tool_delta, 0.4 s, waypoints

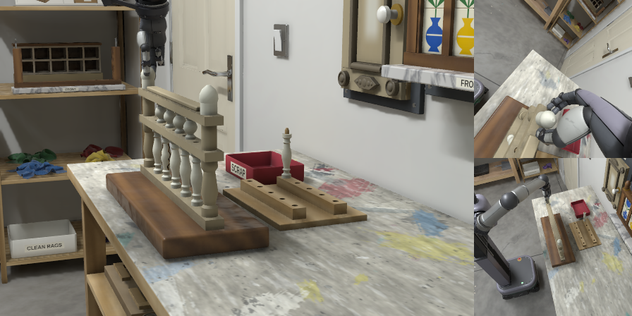R -177 124 1466, 1 95 -31, -3 31 95, 36, tips 12 15 104, 20 64 105, 5 63 105, -8 34 56. Base. Camera 364, 0 20 98, 100 0 0

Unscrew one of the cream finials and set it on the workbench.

R500500500500500500491t500504500i500495500m500496500r500500499 B500499500
